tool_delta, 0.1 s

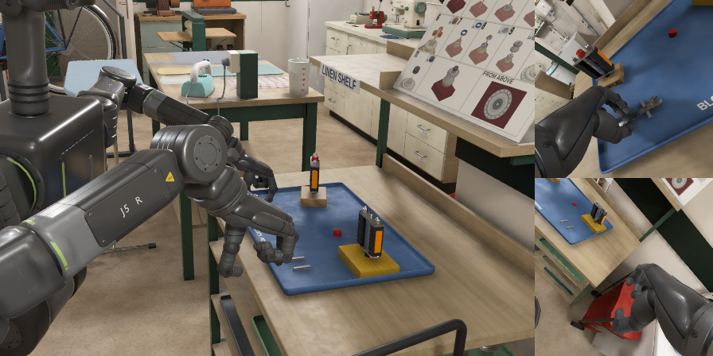R -9 415 714, 0 100 0, 86 0 50, 32, tips 16 15 109, 15 80 110, 6 43 74, -10 40 66, -22 39 59. L -15 616 1428, 3 100 1, -97 3 -26, 19, tips 15 -29 125, 24 -64 125, 6 -64 125, -10 -40 66, -21 -39 60. Base. Camera 638, 0 36 93, 100 -1 0

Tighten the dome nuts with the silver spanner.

R500500500500500500501t500500500i500500500m501501500r500500500l500500500 L500500500500500500492t500495500i500505500m500505500r500500500l500500500 B500500500
